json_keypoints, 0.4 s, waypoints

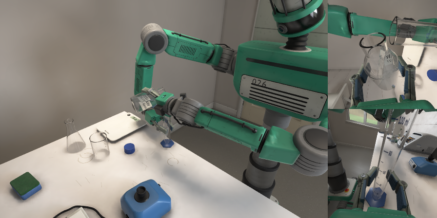R 379 -325 89, 9 98 -20, 100 -9 0, 25. L 448 -367 254, -3 -99 -12, -28 12 -95, 66. Base. Camera 905 194 611, -60 -63 -49, -71 70 -2
{"right": {"points": [368.1, -442.2, 112.6, 356.4, -323.0, 88.9, 401.6, -327.2, 88.8]}, "left": {"points": [451.5, -248.4, 268.3, 436.1, -362.2, 212.9, 460.4, -372.8, 294.6]}, "base": [0.0, 0.0, 0.000]}

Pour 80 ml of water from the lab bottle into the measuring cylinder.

{"right": {"points": [367.9, -442.0, 113.2, 359.5, -323.1, 89.2, 398.2, -326.7, 89.2]}, "left": {"points": [449.4, -247.7, 268.0, 440.0, -364.5, 221.9, 454.4, -370.3, 296.4]}}
